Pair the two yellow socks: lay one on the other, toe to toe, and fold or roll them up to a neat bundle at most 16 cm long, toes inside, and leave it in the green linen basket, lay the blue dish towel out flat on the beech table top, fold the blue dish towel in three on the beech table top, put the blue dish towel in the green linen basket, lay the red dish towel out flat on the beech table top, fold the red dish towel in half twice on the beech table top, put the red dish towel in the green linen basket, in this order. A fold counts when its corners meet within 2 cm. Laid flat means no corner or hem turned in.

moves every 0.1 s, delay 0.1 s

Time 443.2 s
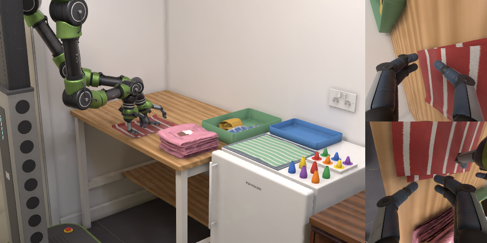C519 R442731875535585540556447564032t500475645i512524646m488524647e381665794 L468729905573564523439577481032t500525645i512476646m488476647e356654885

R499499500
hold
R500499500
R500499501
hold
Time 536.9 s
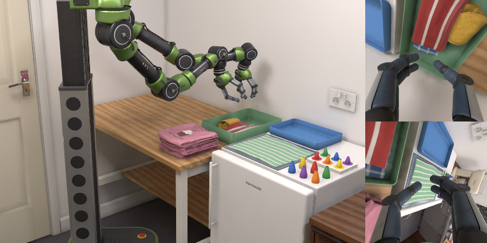C519 R566682851568568473564427475016t500482645i512516647m488516647e477659809 L585697909527594480425534557029t500523646i512478647m488478647e498645893

hold
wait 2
L498499499
R499503499e501502500 L498503499e502501500
R499509499e501509500 L498509499e502507500
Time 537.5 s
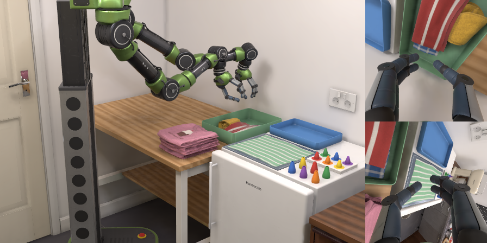C519 R566682851568568473563427475016t500482645i512516647m488516647e477659809 L585697909527594480425534557029t500523646i512478647m488478647e498645893

R499518499e501517500 L499518499e502515500
R499526499e501524500 L499526499e502521500
R499532499e500527500 L499531499e502524500
R499531499e500527500 L499530499e502525500
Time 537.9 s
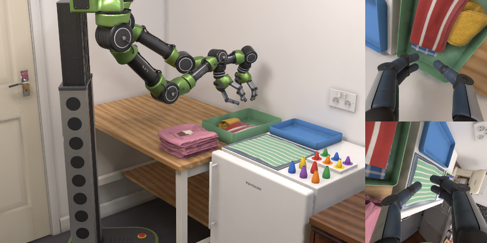C519 R566690851568568473563427475016t500482645i512516647m488516647e476666809 L585705909527594480425534557029t500523646i512478647m488478647e498651893

R499529499e501527500 L498528499e502525500
R499526499e501527500 L498526499e502525500
R499527499e501527500 L498527499e502525500
R499526499e501527500 L499526499e502525500
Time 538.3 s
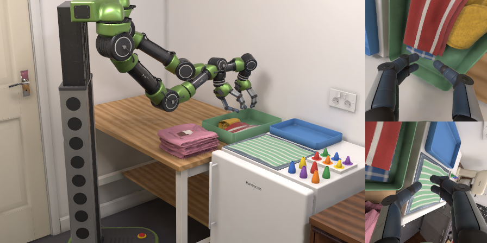C519 R566698852568568473563427475016t500482645i512516647m488516647e476675809 L585713909527594480425534557029t500523646i512478647m488478647e498660893

R499527499e501527500 L499526499e502525500
R499527499e501527500 L499526499e502525500
R499527499e501527500 L498527499e502525500
R499524499e502526501 L498524499e502525500
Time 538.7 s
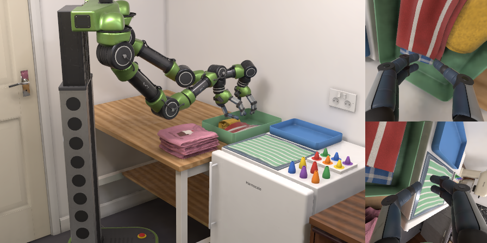C519 R566707852568568473563427475016t500482645i512516647m488516647e476684809 L585722909527594480425534557029t500523646i512478647m488478647e498669893

R499518499e503523501 L498518499e503522500
hold
L499503499
hold
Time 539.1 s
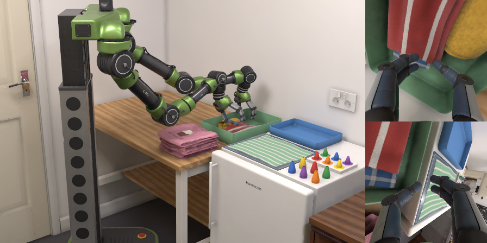C519 R566713852568568473563427475016t500482645i512516647m488516647e477690809 L585728909527594480425534557029t500523646i512478647m488478647e498676893

hold
L501509498504503505500
L502517497507506509500
L503520497508507510500
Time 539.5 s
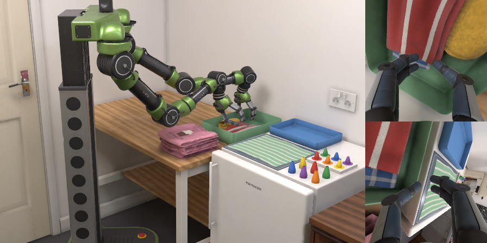C519 R566713852568568473563427475016t500482645i512516647m488516647e477690809 L586729909525595481425531558029t500523646i512478647m488478647e501672893

L501517497507506508500
L500514497506505506500
L498511497504504504500
L498507498
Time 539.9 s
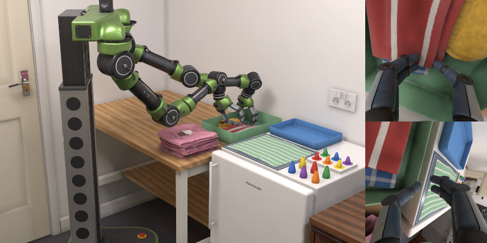C519 R566713851568568473563427475016t500482645i512516647m488516647e477690809 L587736908515598487427520565029t500523646i512478647m488478647e507662891

hold
L497503498
Lt500502500
L497502498500500500500
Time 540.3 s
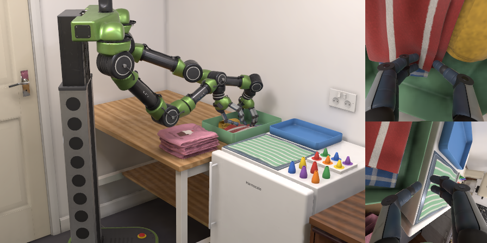C519 R566713852568568473563427475016t500482645i512516647m488516647e477690809 L586736908513598488427518567027t500522645i512478647m488478647e508659891

hold
Lt500503501
hold
Li500512501m500512501
hold
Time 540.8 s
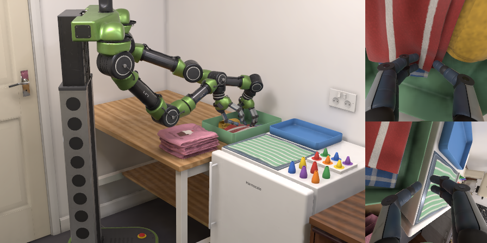C519 R566713851568568473563427475016t500482645i512516647m488516647e477690809 L586736908513599488427517567027t500522645i512479647m488479647e508659891

Li500513500m500513500
L497502498
hold
hold
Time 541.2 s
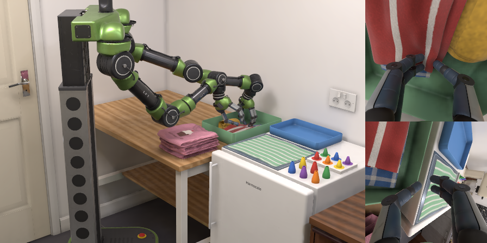C519 R566713851568568473563427475016t500482645i512516647m488516647e477690809 L587736908513598488428517567015t500523645i512490647m488491647e508659891

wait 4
L497498499
L497493499499500499500
L498487498496500495500t500502501
L498480498491500490500
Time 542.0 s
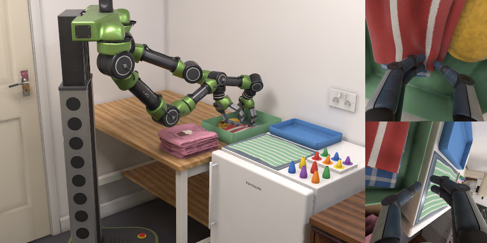C519 R566713852568568473564427475016t500482645i512516647m488516647e477690809 L587735908514598487428519566016t500525645i512491647m488492647e507663891

L498475497488500486500
L497474497486500485500
L498481497490501489500
L499489498494501494500
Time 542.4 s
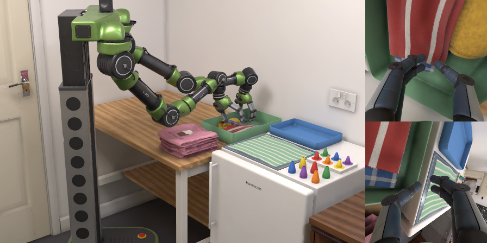C519 R566713852568568473563427475016t500482645i512516647m488516647e477690809 L587728907528593475432538563017t500525646i512491647m488492647e498676893

hold
L499498499499500499500
hold
hold
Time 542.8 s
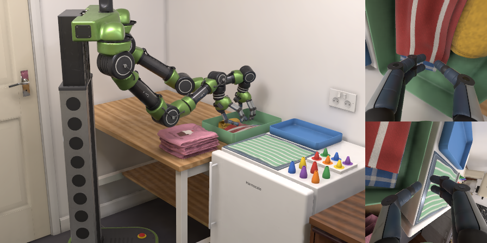C519 R566713851568568473564427475016t500482645i512516647m488516647e477690809 L587727907530591472433541562017t500525646i512491647m488492647e497677894

hold
L507497493499503499500t500492500i500493500m500492500
L515495488497506497500
L521493483496508496500
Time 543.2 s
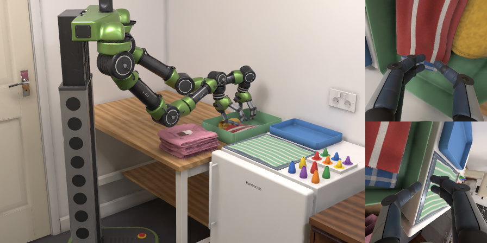C519 R566713852568568473563427475016t500482645i512516647m488516647e477690809 L590726905530590470436543564016t500519646i512486647m488486647e499675894

L523493482496509496500
L524493482496509495500
L522493483496509496500
L515495487497506497500
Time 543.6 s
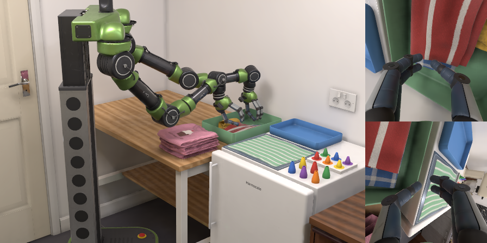C519 R566713852568568473563427475016t500482645i512516647m488516647e477690809 L597725900531588463444548567016t500517646i512485647m488484647e504667893

L508496492
hold
hold
hold
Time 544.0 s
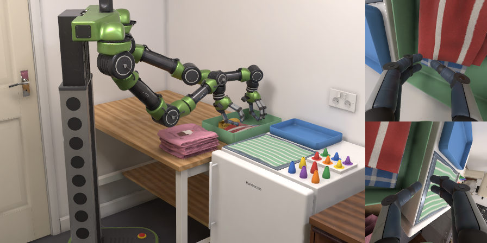C519 R566713852568568473563427475016t500482645i512516647m488516647e477690809 L599724898531587461446550568016t500517646i512484647m488484647e506663893

hold
L503506495500500499500
L506513491
L506517490499500497500
L503517492499499495500
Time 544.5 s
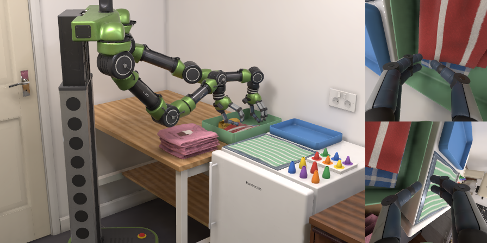C519 R566713852568568473563427475016t500482645i512516647m488516647e477690809 L601727896532586461447551568016t500517646i512484647m488484647e508659892

L498513497499499497500
L493508502500500500500
L491503505
L489503506501501502500
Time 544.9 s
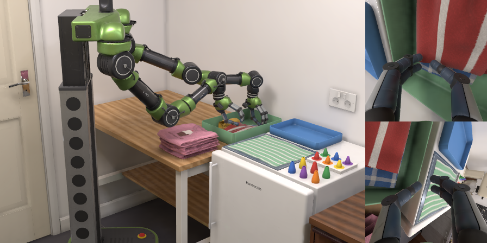C519 R566713852568568473563427475016t500482645i512516647m488516647e477690809 L601731897533585460447552567016t500517646i512484647m488484647e507662892

L488502506
L488502507
L487501507
L487501507
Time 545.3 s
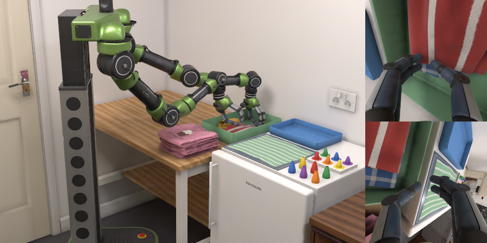C519 R566713852568568473563427475016t500482645i512516647m488516647e477690809 L598732899532586460447551568016t500517646i512484647m488484647e504667893

L488501506
L488501506
L489500506
L489499506
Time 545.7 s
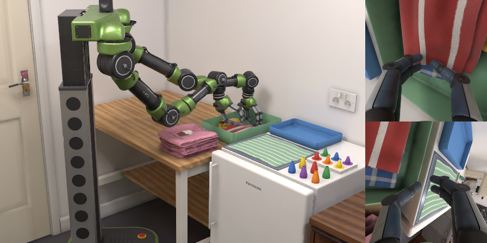C519 R566713852568568473563427475016t500482645i512516647m488516647e477690809 L594733901532586460447551568016t500517646i512484647m488484647e500672894

L492493504
L495487502
L504478497
L509473493
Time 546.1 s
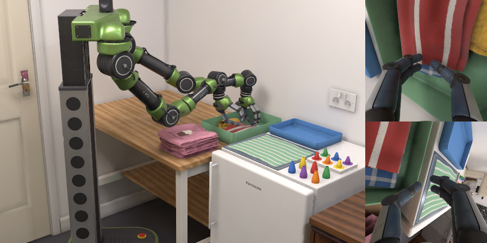C519 R566713852568568473563427475016t500482645i512516647m488516647e477690809 L593730903532586460447551568016t500517646i512484647m488484647e499674894

L510477493
L505486495500500501500
hold
hold
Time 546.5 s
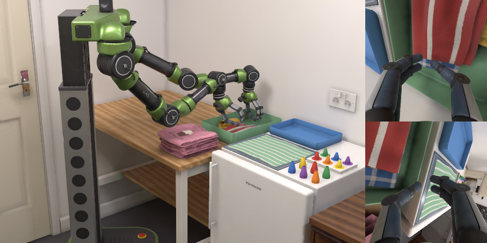C519 R566713851568568473563427475016t500482645i512516647m488516647e477690809 L596725901531586460447550568016t500517646i512484647m488484647e502670894

L499498499
hold
hold
R499498499 L499497499
R499494499e502493500 L499493499e501492500
